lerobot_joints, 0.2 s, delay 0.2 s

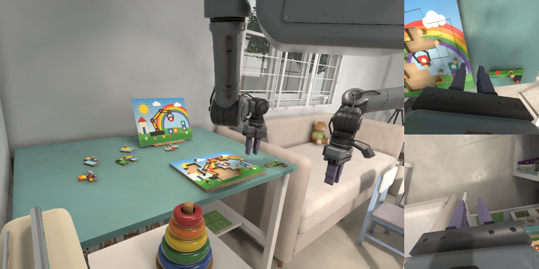R joints 47 35 -91 108 -73 -41 103, 290 -136 72, 0 0 -100, -81 59 0, 28. L joints 10 -3 -1 81 -56 -93 -88, 458 160 66, 0 0 -100, 57 -82 -1, 28. Torso joints 518. Base. Camera -552 104 408, 92 27 -27, 30 -95 8
{"right_j1.pos": 47.4, "right_j2.pos": 35.4, "right_j3.pos": -91.2, "right_j4.pos": 108.0, "right_j5.pos": -73.3, "right_j6.pos": -40.6, "right_j7.pos": 103.0, "right_grip.pos": 29, "left_j1.pos": 10.5, "left_j2.pos": -2.5, "left_j3.pos": -0.5, "left_j4.pos": 81.1, "left_j5.pos": -56.2, "left_j6.pos": -93.2, "left_j7.pos": -88.3, "left_grip.pos": 29, "t1.pos": 518.3, "forward.pos": 0.0, "left.pos": 0.0, "turn_left.pos": 0.0}

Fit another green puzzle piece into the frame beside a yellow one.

{"right_j1.pos": 47.4, "right_j2.pos": 35.3, "right_j3.pos": -91.2, "right_j4.pos": 108.0, "right_j5.pos": -73.3, "right_j6.pos": -40.6, "right_j7.pos": 103.0, "right_grip.pos": 29, "left_j1.pos": 21.6, "left_j2.pos": -3.4, "left_j3.pos": -14.9, "left_j4.pos": 66.1, "left_j5.pos": -48.6, "left_j6.pos": -86.6, "left_j7.pos": -84.7, "left_grip.pos": 29, "t1.pos": 518.3, "forward.pos": 0.1, "left.pos": 0.0, "turn_left.pos": 0.0}
